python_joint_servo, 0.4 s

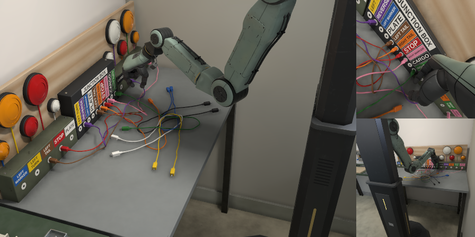R joints 25 16 97 9 -74 -37, 639 -221 100, 3 -25 -97, 99 13 0, 10, tips 19 36 148, 21 77 150, 8 53 90, -13 48 79. Torso joints 761. Base. Camera -56 1116 880, 30 -79 -54, -94 -35 -1
arm.servo_j([0.433, 0.271, 1.686, 0.161, -1.287, -0.641])
arm.gripper.move(0.010)
arm.move_thumb(0.019, 0.036, 0.148)
arm.move_index(0.021, 0.077, 0.150)
arm.move_middle(0.008, 0.053, 0.090)
arm.move_ring(-0.013, 0.048, 0.079)
torso.move(0.761)
base.move(0.000, 0.000, 0.000)

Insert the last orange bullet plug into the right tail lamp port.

arm.servo_j([0.403, 0.259, 1.709, 0.022, -1.302, -0.330])
arm.move_thumb(0.020, 0.036, 0.148)
arm.move_index(0.021, 0.076, 0.149)
